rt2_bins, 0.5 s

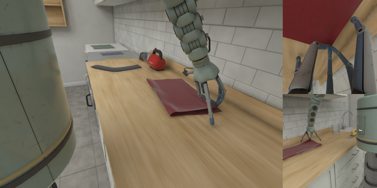R 533 -461 942, 20 -47 -86, 14 -85 50, 0, tips 0 -4 193, 103 -33 189, 4 6 194, -3 4 192, -119 -39 182. Camera -98 -367 1261, 82 33 -47, 39 -92 3

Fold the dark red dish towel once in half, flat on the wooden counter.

0 137 123 119 127 143 151 230 128 128 128 128 128 128 128 128 128 128 128 128 128 128 128
